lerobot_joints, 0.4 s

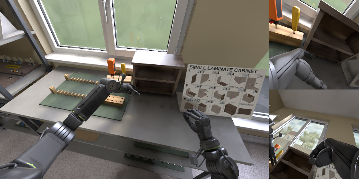R joints -16 14 -1 124 -64 19 93, 467 -134 931, 79 54 -29, 32 3 95, 2, tips 13 31 105, 18 46 106, 3 45 105, -11 46 102, -23 47 91. L joints 39 27 -31 83 57 -56 71, 639 110 863, 7 -87 -48, -87 -29 39, 81, tips 13 10 103, 20 -89 104, 5 -90 105, -8 -34 56, -18 -33 51. Torso joints 664. Base. Head 12 42. Camera 135 24 1341, 73 15 -67, 21 -98 0
{"right_j1.pos": -15.6, "right_j2.pos": 14.4, "right_j3.pos": -1.1, "right_j4.pos": 123.9, "right_j5.pos": -63.5, "right_j6.pos": 18.6, "right_j7.pos": 93.4, "right_grip.pos": 2, "right_thumb_x.pos": 12.8, "right_thumb_y.pos": 31.3, "right_thumb_z.pos": 104.7, "right_index_x.pos": 17.6, "right_index_y.pos": 45.6, "right_index_z.pos": 105.6, "right_middle_x.pos": 3.0, "right_middle_y.pos": 45.5, "right_middle_z.pos": 105.3, "right_ring_x.pos": -10.5, "right_ring_y.pos": 46.2, "right_ring_z.pos": 102.3, "right_little_x.pos": -23.5, "right_little_y.pos": 47.2, "right_little_z.pos": 91.3, "left_j1.pos": 38.8, "left_j2.pos": 27.4, "left_j3.pos": -31.1, "left_j4.pos": 83.1, "left_j5.pos": 57.1, "left_j6.pos": -56.1, "left_j7.pos": 71.4, "left_grip.pos": 100, "left_thumb_x.pos": 12.7, "left_thumb_y.pos": 10.2, "left_thumb_z.pos": 103.2, "left_index_x.pos": 20.3, "left_index_y.pos": -89.3, "left_index_z.pos": 104.3, "left_middle_x.pos": 5.2, "left_middle_y.pos": -89.7, "left_middle_z.pos": 105.1, "left_ring_x.pos": -8.2, "left_ring_y.pos": -33.6, "left_ring_z.pos": 55.9, "left_little_x.pos": -18.2, "left_little_y.pos": -33.0, "left_little_z.pos": 50.6, "t1.pos": 664.1, "forward.pos": 0.0, "left.pos": 0.0, "turn_left.pos": 0.0, "pan.pos": 11.9, "tilt.pos": 42.0}

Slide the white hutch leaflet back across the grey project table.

{"right_j1.pos": -15.7, "right_j2.pos": 14.3, "right_j3.pos": -0.8, "right_j4.pos": 123.9, "right_j5.pos": -63.3, "right_j6.pos": 18.9, "right_j7.pos": 93.3, "right_grip.pos": 2, "right_thumb_x.pos": 12.8, "right_thumb_y.pos": 31.3, "right_thumb_z.pos": 104.7, "right_index_x.pos": 17.6, "right_index_y.pos": 45.6, "right_index_z.pos": 105.6, "right_middle_x.pos": 3.0, "right_middle_y.pos": 45.4, "right_middle_z.pos": 105.3, "right_ring_x.pos": -10.5, "right_ring_y.pos": 46.3, "right_ring_z.pos": 102.3, "right_little_x.pos": -23.1, "right_little_y.pos": 47.9, "right_little_z.pos": 91.5, "left_j1.pos": 38.9, "left_j2.pos": 27.3, "left_j3.pos": -31.2, "left_j4.pos": 83.2, "left_j5.pos": 56.9, "left_j6.pos": -56.2, "left_j7.pos": 71.6, "left_grip.pos": 100, "left_thumb_x.pos": 13.0, "left_thumb_y.pos": 10.2, "left_thumb_z.pos": 103.2, "left_index_x.pos": 20.3, "left_index_y.pos": -89.3, "left_index_z.pos": 104.0, "left_middle_x.pos": 5.5, "left_middle_y.pos": -90.1, "left_middle_z.pos": 105.4, "left_ring_x.pos": -8.2, "left_ring_y.pos": -33.8, "left_ring_z.pos": 56.0, "left_little_x.pos": -18.0, "left_little_y.pos": -33.1, "left_little_z.pos": 50.5, "t1.pos": 664.1, "forward.pos": -0.1, "left.pos": -81.7, "turn_left.pos": 0.0, "pan.pos": 11.8, "tilt.pos": 42.0}
